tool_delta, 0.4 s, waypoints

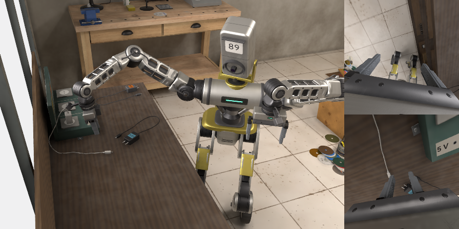R -322 882 1192, 17 98 3, -15 0 99, 37. L 360 749 973, 0 100 0, -98 0 18, 110. Base. Camera 1760, 1 56 83, 100 -2 0

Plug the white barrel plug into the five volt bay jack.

R478451515503463509500 L500500500 B500500500
